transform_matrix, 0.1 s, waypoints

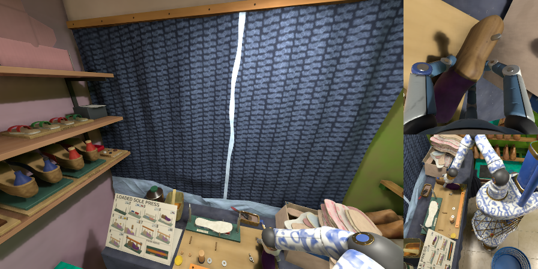R 397 -344 799, 27 -42 -87, -61 -77 18, 41, tips 0 -39 146, 19 16 144, -18 14 143. Base. Head -13 21. Camera 31 130 1633, 91 -21 -36, -22 -97 0
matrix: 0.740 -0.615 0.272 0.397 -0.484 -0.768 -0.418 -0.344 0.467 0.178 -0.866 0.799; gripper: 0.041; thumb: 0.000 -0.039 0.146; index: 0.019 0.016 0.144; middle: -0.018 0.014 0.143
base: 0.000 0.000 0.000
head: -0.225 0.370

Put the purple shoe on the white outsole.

matrix: 0.740 -0.615 0.273 0.397 -0.484 -0.768 -0.418 -0.345 0.467 0.178 -0.866 0.800; gripper: 0.027; thumb: 0.000 -0.016 0.139; index: 0.013 -0.001 0.138; middle: -0.014 0.002 0.139
base: -0.001 0.000 0.000
